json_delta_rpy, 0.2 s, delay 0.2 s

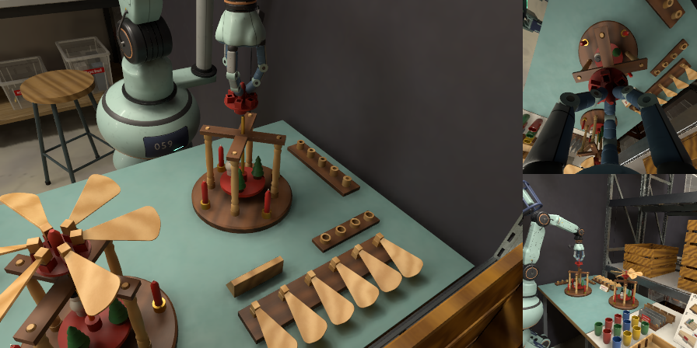R 407 60 1105, 4 0 -100, 99 11 4, 10, tips 0 -12 146, 11 7 148, -11 7 147. Base. Camera 1016 -296 1432, -65 44 -62, 54 84 4

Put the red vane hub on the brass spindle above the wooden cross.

{"arm": {"position": {"x": 0.1, "y": 1.5, "z": -4.1}, "rotation": {"roll": 0.6, "pitch": -2.0, "yaw": 0.0}, "grip": 0.00}}
